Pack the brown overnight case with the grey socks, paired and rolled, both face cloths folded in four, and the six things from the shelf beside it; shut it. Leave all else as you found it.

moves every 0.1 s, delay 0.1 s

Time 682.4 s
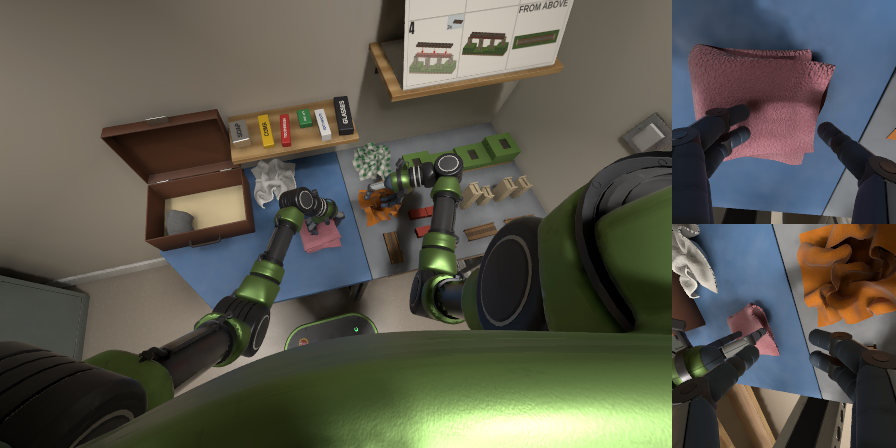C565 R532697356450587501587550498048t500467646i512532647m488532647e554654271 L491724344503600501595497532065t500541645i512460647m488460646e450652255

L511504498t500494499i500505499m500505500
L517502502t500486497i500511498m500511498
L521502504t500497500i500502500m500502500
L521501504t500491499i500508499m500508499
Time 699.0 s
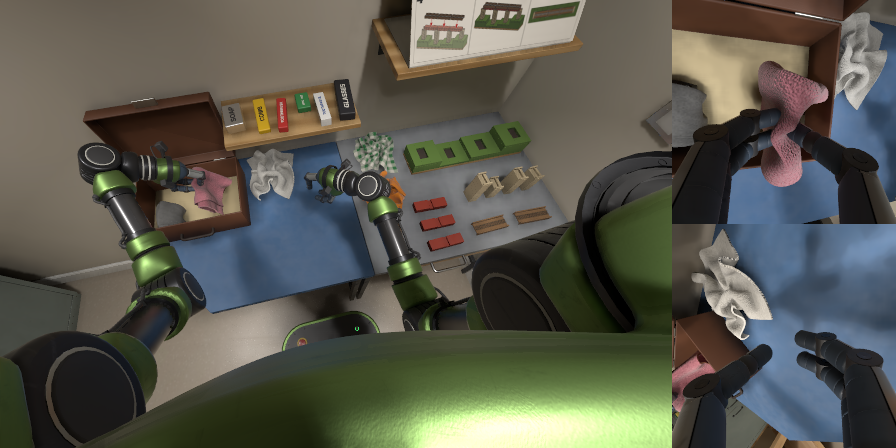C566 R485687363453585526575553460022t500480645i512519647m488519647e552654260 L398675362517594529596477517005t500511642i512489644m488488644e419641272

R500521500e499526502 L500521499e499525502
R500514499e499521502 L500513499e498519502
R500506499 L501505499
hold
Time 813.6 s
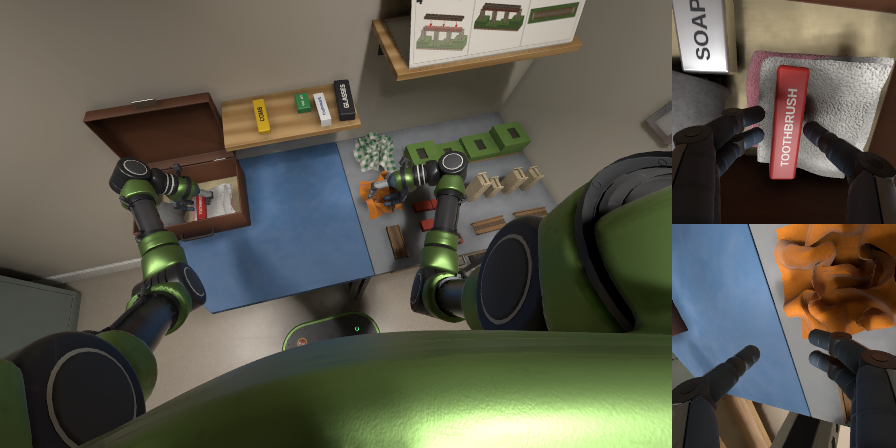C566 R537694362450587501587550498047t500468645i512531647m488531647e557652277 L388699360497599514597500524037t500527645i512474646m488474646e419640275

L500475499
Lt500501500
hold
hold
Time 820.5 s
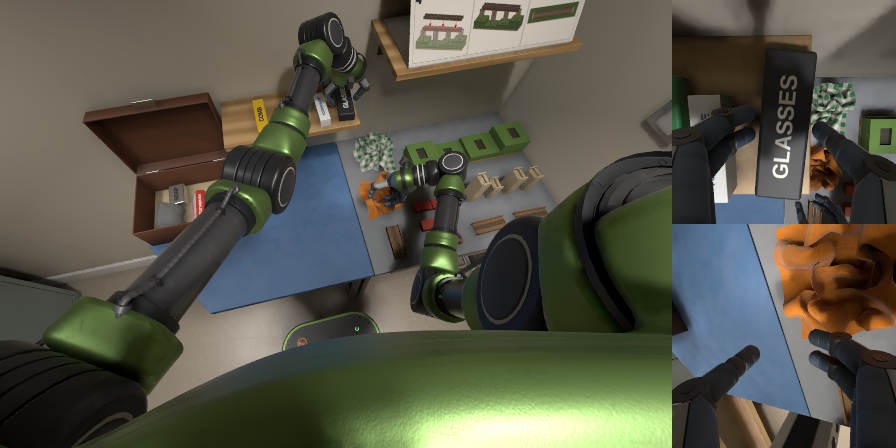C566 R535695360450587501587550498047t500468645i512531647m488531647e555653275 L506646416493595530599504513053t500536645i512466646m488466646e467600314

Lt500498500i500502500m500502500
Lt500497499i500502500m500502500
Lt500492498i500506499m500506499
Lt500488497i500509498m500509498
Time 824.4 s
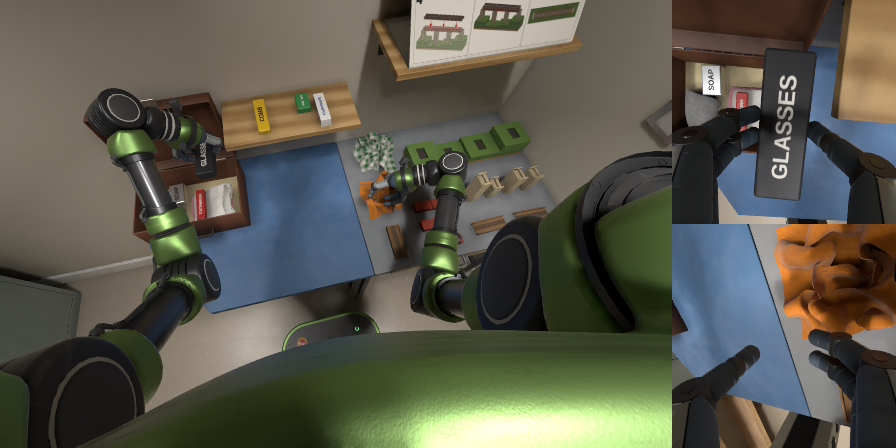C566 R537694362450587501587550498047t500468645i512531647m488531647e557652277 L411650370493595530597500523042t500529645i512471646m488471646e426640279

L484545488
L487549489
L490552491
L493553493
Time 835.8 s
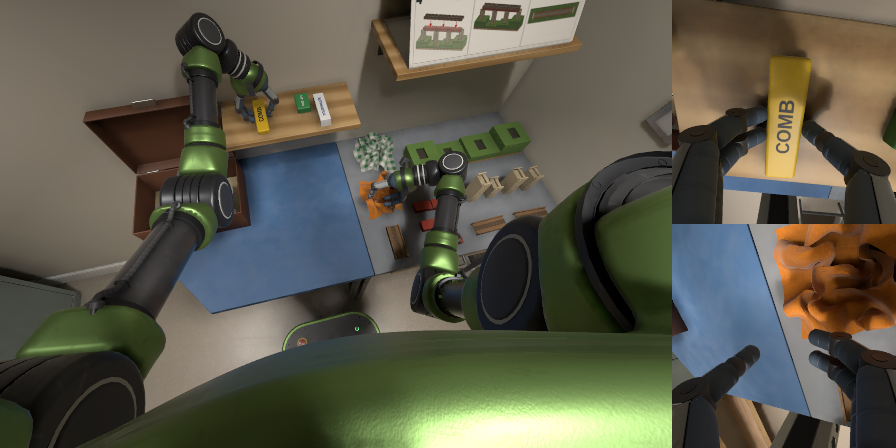C566 R535695360450587501587550498047t500468645i512531647m488531647e555653275 L446648402497600506597501525032t500525646i512476647m488477647e437613311

hold
Lt500492498i500507499m500507499
Li500507498
hold
Lm500506498
hold
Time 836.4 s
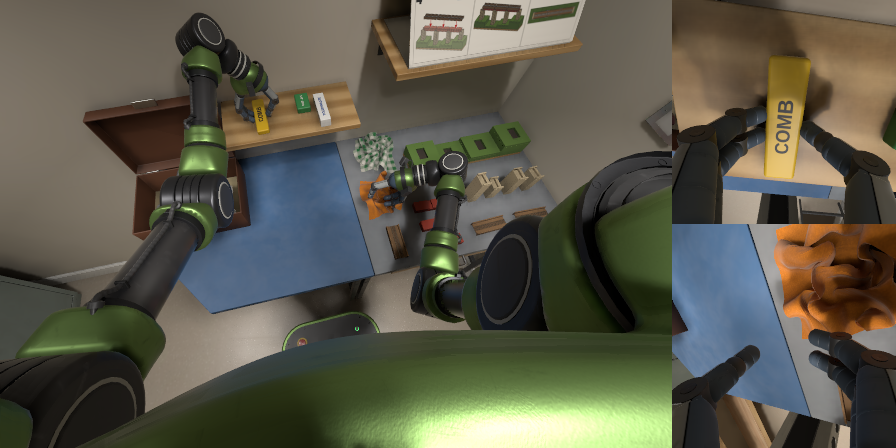C566 R535695360450587501587550498047t500468645i512531647m488531647e555653275 L446648402497600506597501525030t500523645i512476646m488477647e437613311

hold
L498491496501500500500
L497483493502500500500
L493479487503500501500
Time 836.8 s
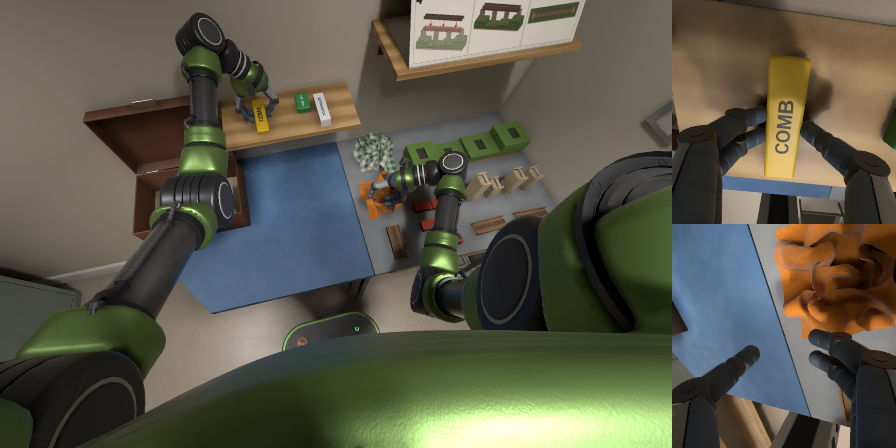C566 R535695360450587501587550498047t500468645i512531647m488531647e555653275 L446647402497600506597501525030t500523645i512477646m488477646e437613311

L488480481504500501500
L478485474506500502500
L469490469507500502500
L461494465507500502500
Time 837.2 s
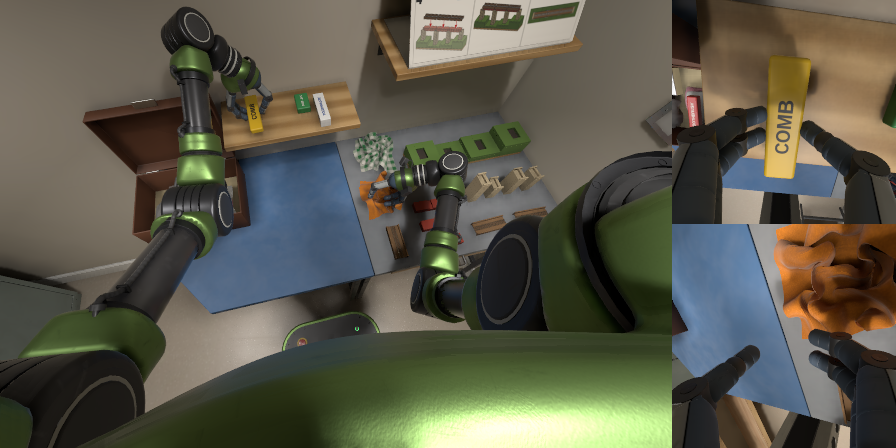C566 R535695360450587501587550498047t500468645i512531647m488531647e555653275 L442641397496599511597501525030t500523645i512477646m488477646e435618307

L457496464506500501500
L457499464505500501500
L458503466504500501500
L459509467
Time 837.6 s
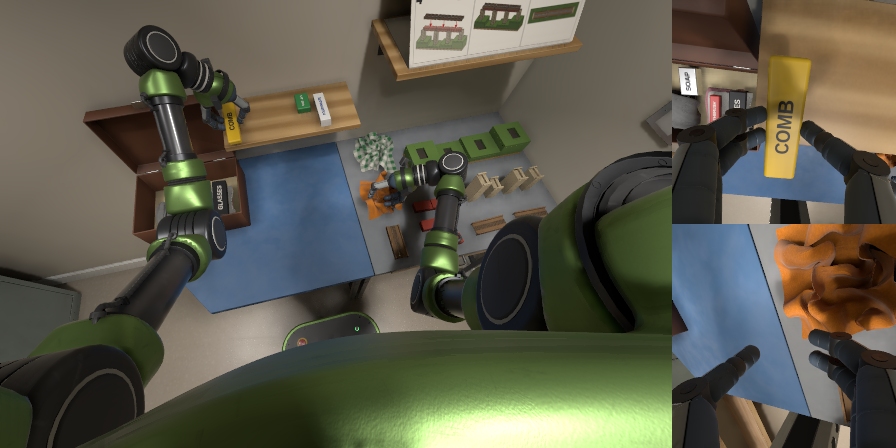C566 R537694361450587501587550498047t500468645i512531647m488531647e557652277 L429638387494598519597501526030t500523645i512477646m488477646e431627298

L459515467502501501500
L461521469
L465526471501501501500
L471529476
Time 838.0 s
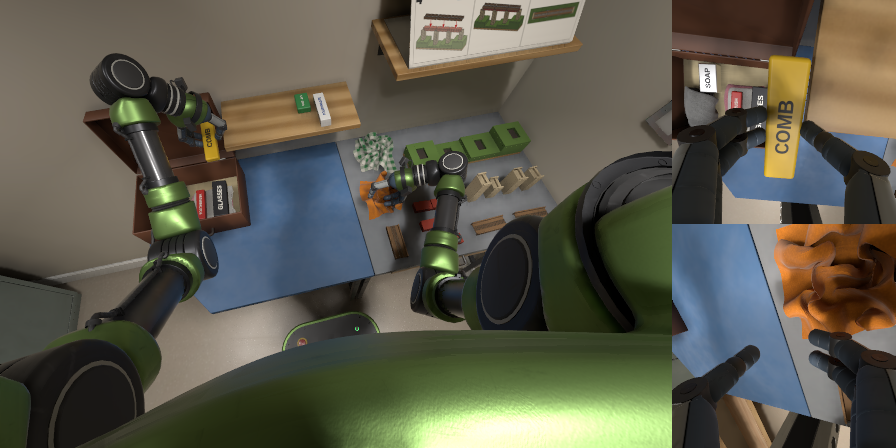C566 R537694361450587501587550498047t500468645i512531647m488531647e557652277 L416643376494597522597501525030t500523645i512477646m488477646e426633289

L478532480499500500500
L484537483497500500500
L487543485496500499500
L490548488495500499500
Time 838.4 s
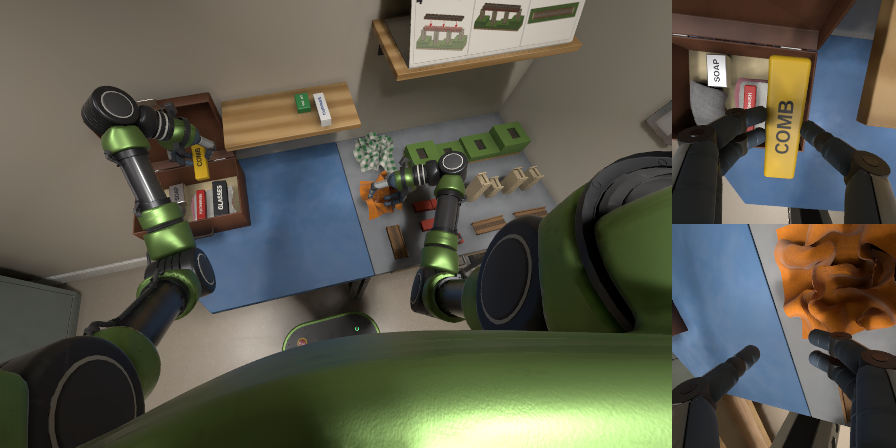C566 R537694362450587501587550498047t500468645i512531647m488531647e557652277 L407654369494598521597501524030t500523645i512477646m488477646e424638282

L492551490495500499500
L496551493495500499500
L499550494494500499500
L500547496493500499500
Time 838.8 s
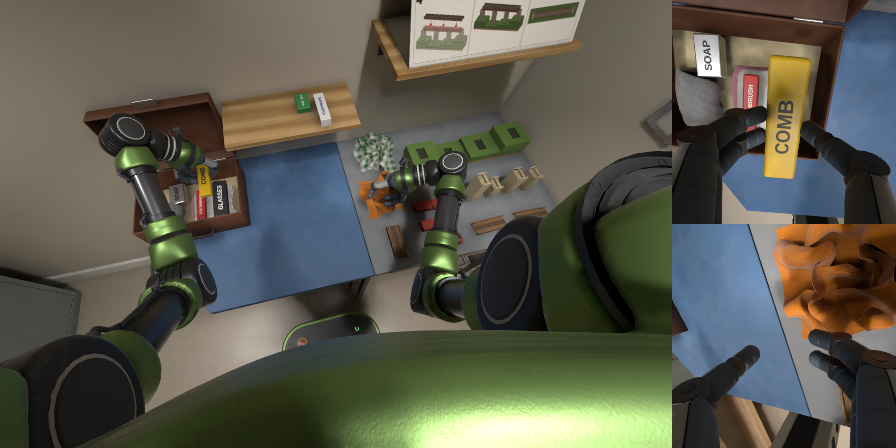C566 R537694362450587501587550498047t500468645i512531647m488531647e557652277 L404671365495599515597501524030t500523645i512477646m488477646e424641277

L500542497494500499500
L500535498495500499500
L500527498496500499500
L500516499
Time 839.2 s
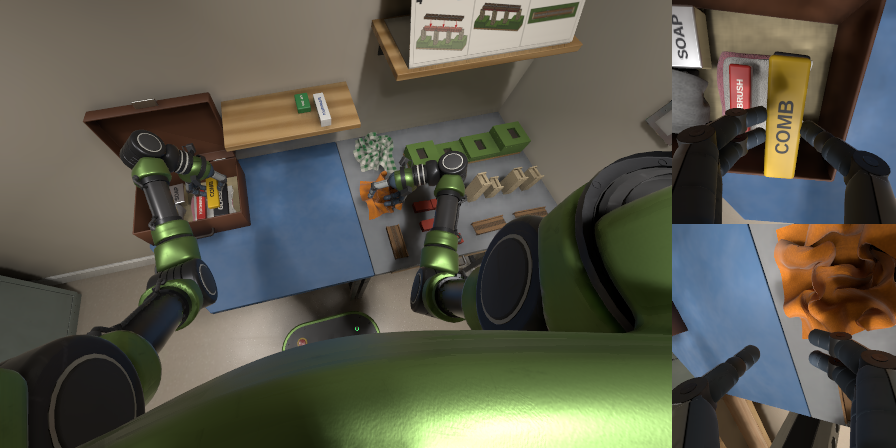C566 R537694362450587501587550498047t500468645i512531647m488531647e557652277 L404686364497600508597501524030t500523645i512477646m488477646e425641277

hold
hold
hold
hold
hold
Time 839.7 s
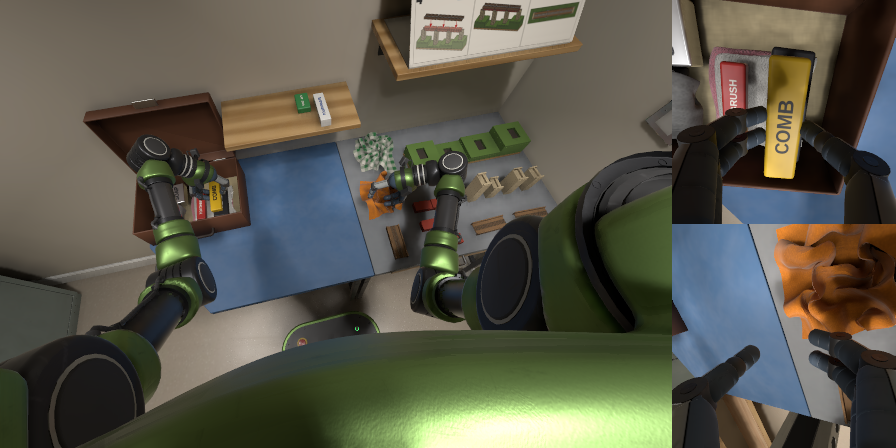C566 R537694362450587501587550498047t500468645i512531647m488531647e557652277 L404691364497600506597501524030t500523645i512477646m488477646e424640278

hold
L501499499
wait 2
L501501499
L501503499
L500505499
L500505499
L500505500
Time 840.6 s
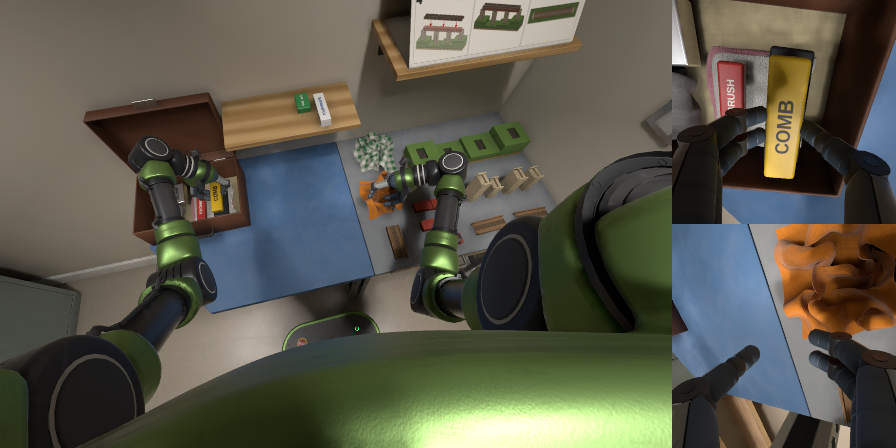C566 R537694362450587501587550498047t500468645i512531647m488531647e557652277 L404692364497600506597501524030t500523645i512477646m488477646e424640278

L500505500
L500505500
L500505499
L500504499
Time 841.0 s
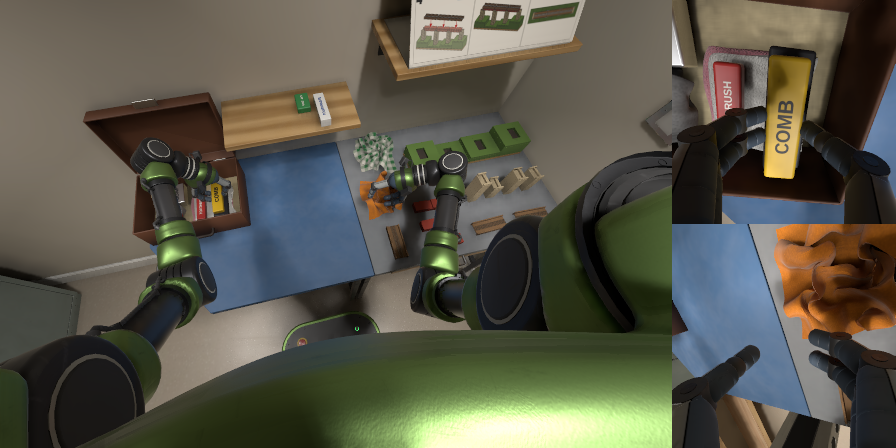C566 R537694362450587501587550498047t500468645i512531647m488531647e557652277 L404694365497600506597501524030t500523645i512477646m488477646e424640278

hold
hold
hold
hold
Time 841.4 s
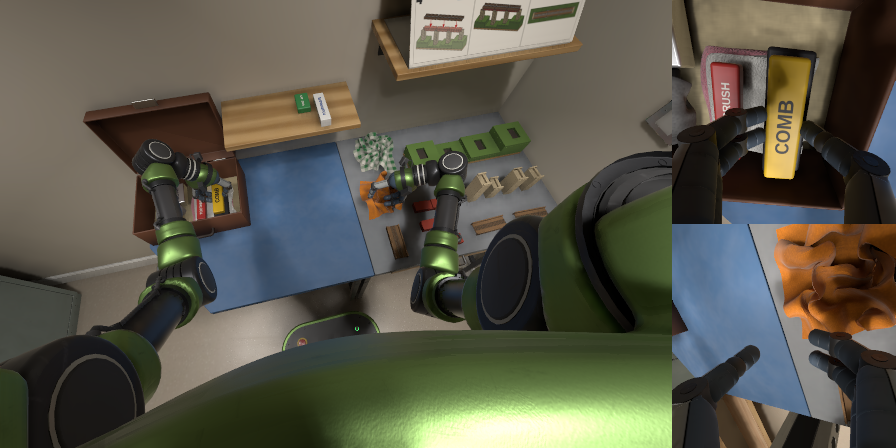C566 R537694362450587501587550498047t500468645i512531647m488531647e557652277 L404695365497600506597501524030t500523645i512477646m488477646e424640278

Lt500494499i500505499m500505499
Lt500498500i500502500m500502500
Lt500501500i500499500m500499500
Lt500502500i500498500m500498500
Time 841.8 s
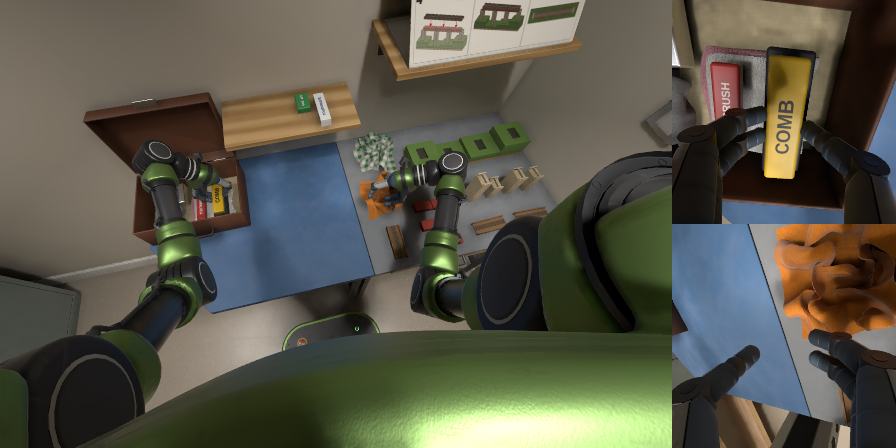C566 R537694362450587501587550498047t500468645i512531647m488531647e557652277 L404695365497600506597501524031t500524645i512476646m488477646e424640278

Lt500503500i500496500m500496500
Lt500503500m500496500
Lt500503500m500497500
Li500498500
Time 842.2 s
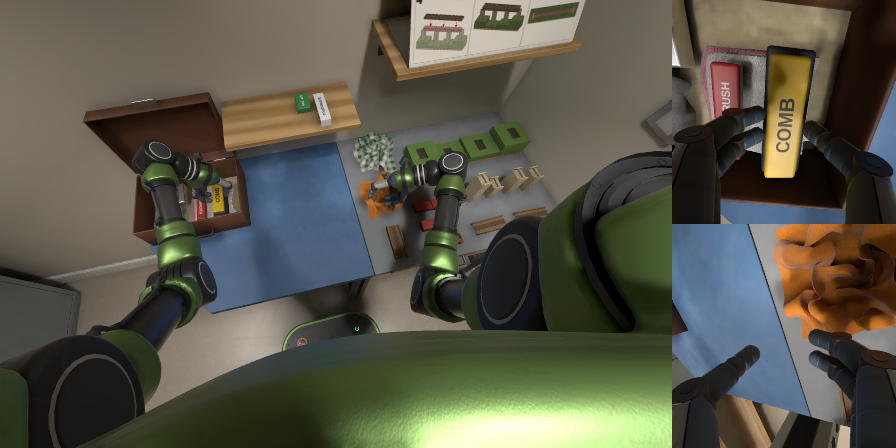C566 R537694362450587501587550498047t500468645i512531647m488531647e557652277 L404695365497600506597501524037t500527645i512473647m488473646e424640278

Lt500502500
hold
hold
L500494499m500499500
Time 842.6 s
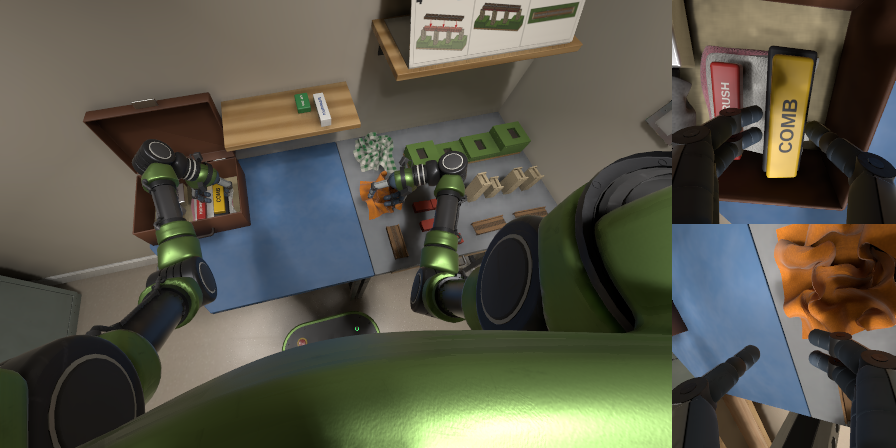C566 R537694362450587501587550498047t500468645i512531647m488531647e557652277 L404695365497600506597501524041t500529646i512471647m488472646e424640278

L500487499
L500475499
L500469499
L500474499
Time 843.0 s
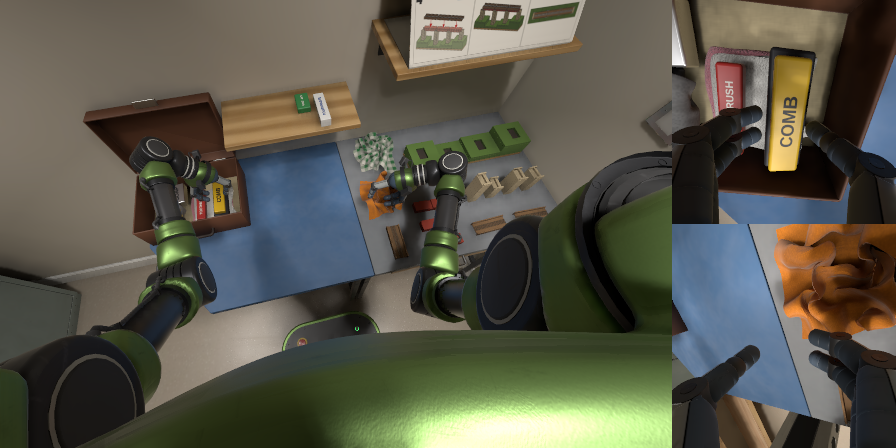C566 R537694362450587501587550498047t500468645i512531647m488531647e557652277 L404691365497600506597501524041t500530646i512471647m488471646e424640278

hold
hold
hold
hold
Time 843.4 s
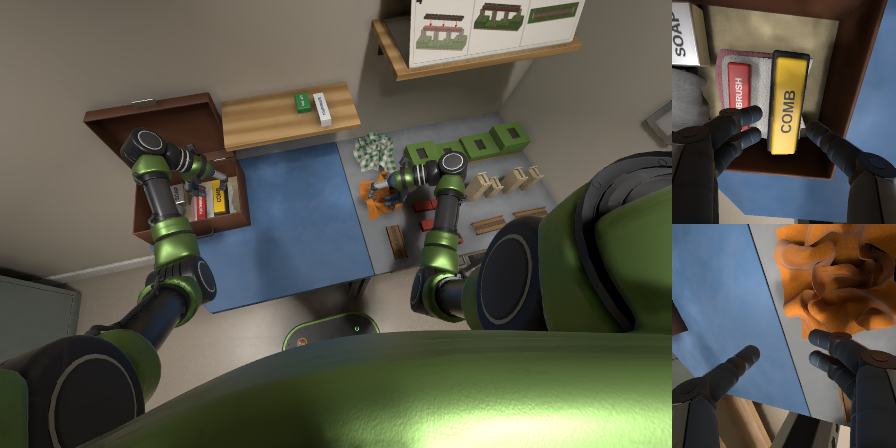C566 R537694362450587501587550498047t500468645i512531647m488531647e557652277 L404685365497600506597501524042t500530646i512471647m488471646e424640279

L501489499502500500500
L501478498504500500500
L502463498507501501500
L504454498508501501500
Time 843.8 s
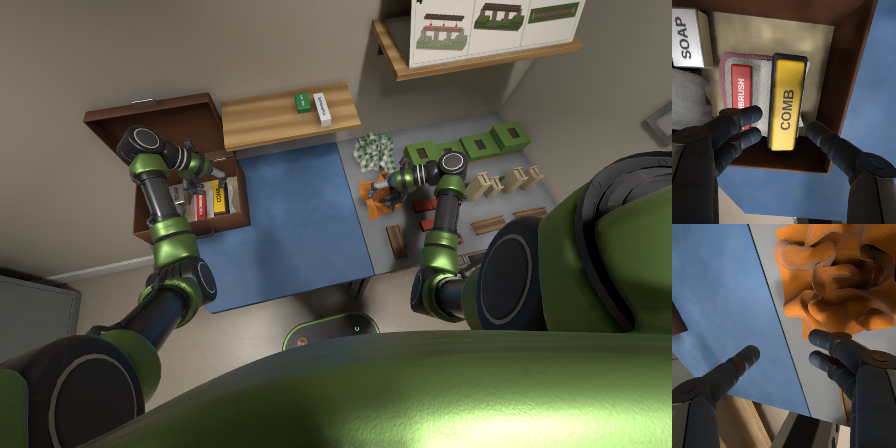C566 R537694362450587501587550498047t500468645i512531647m488531647e557652277 L404681365497600508597501524042t500530646i512471647m488471646e424640278

L506448498510501502500
L508446499510500502500
L512447501509500501500
L517449504506500501500
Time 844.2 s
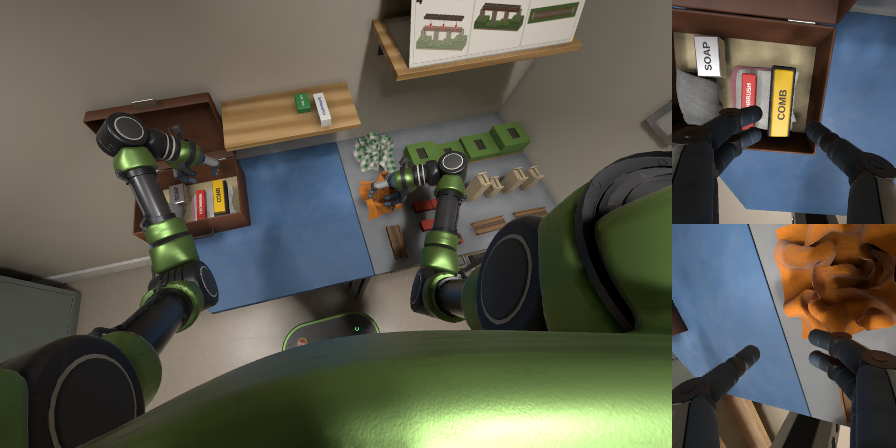C566 R537694362450587501587550498047t500468645i512531647m488531647e557652277 L406663365495598520597500523042t500530646i512471647m488471646e425641277

L526451508504500501500
L535453512
L544457516
L549461519501500500500
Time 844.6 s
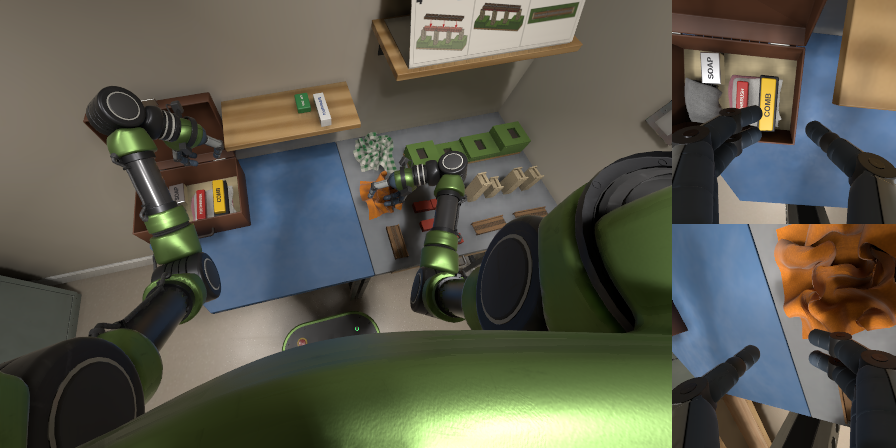C566 R537694362451587501587549498047t500468645i512531647m488531647e557652277 L416647368494597524597500523042t500530646i512471647m488471646e427639281

L551470520
L550478520
L550485521500500499500
L550488522499500499500
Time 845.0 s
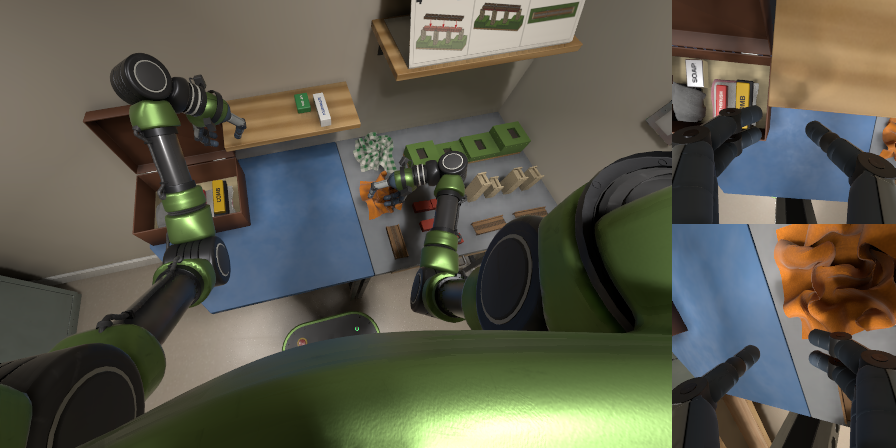C566 R537694362450587501587550498047t500468645i512531647m488531647e557652277 L432637375494597525597500523042t500530646i512471647m488471646e432635289

L551490525498500499500
L553491526
L554492527499500499500
L555493527499500499500
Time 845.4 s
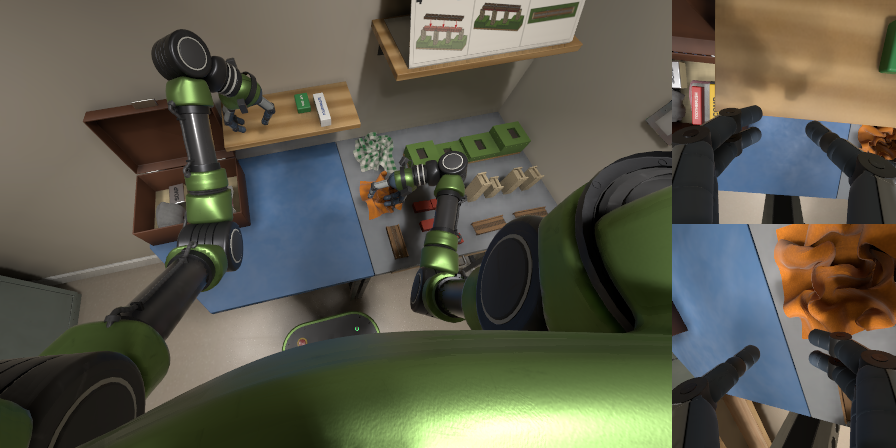C566 R537694362451587501587550498047t500468645i512531647m488531647e557652277 L450634384494597522597500524042t500530646i512471647m488471646e440630296

L554495527499500499500
L554496526499500499500
L553499525499500499500
L552501524498500499500
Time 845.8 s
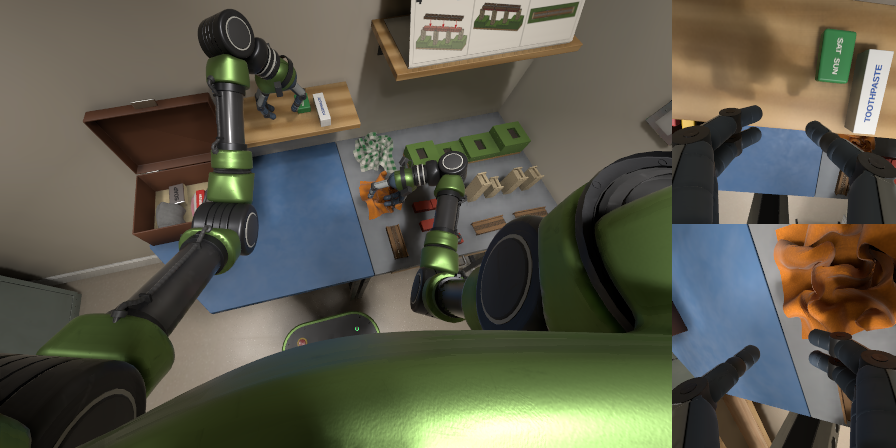C566 R535695360450587501587550498047t500468645i512531647m488531647e555653275 L468633393495598520597500523042t500530646i512471647m488471646e447624302

L550506523
L546509521498500499500
L538510517
L528509512
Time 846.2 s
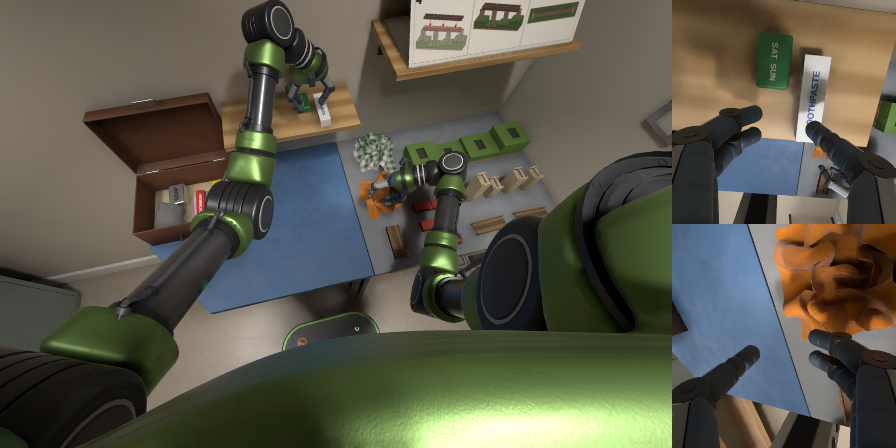C566 R535695360450587501587550498047t500468645i512531647m488531647e555653275 L485636401496598517597500523042t500530646i512471647m488471646e455616308

L516505507
L507502502
L501500499500500500500
hold
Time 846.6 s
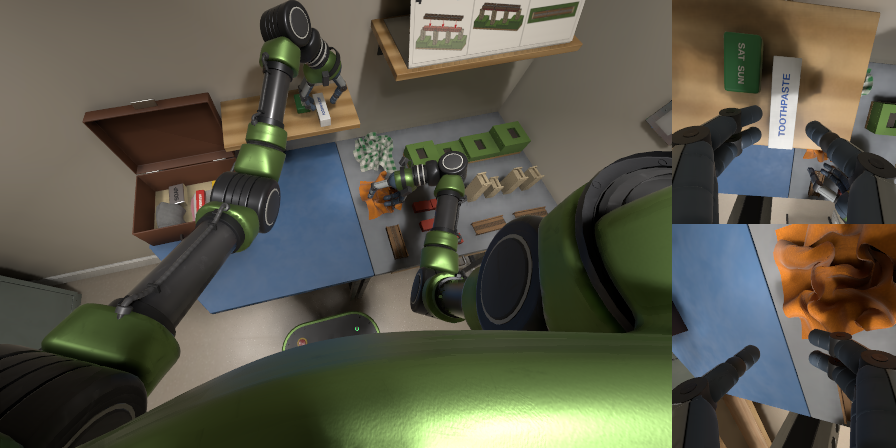C566 R535695360450587501587550498047t500468645i512531647m488531647e555653275 L491638404496598517597500523042t500530646i512471647m488471646e459612310

hold
L499499499
hold
L498501499m500501500
L498504500
L497508500t500499500i500501500
L497509500
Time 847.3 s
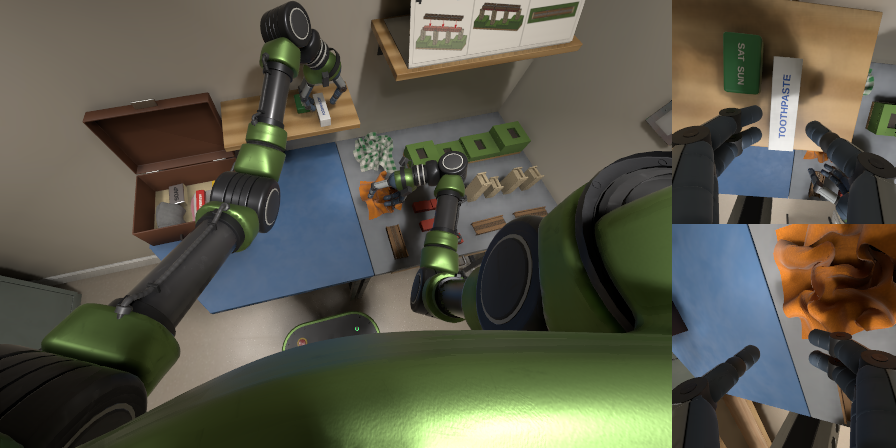C566 R535695360450587501587550498047t500468645i512531647m488531647e555653275 L491639404496598517597500523041t500530646i512471647m488471646e459612310

L497510500t500498500i500502500m500501500
L498510500t500499500i500501500
L499511500t500498500i500502500m500502500
L499511500t500499500i500501500m500501500
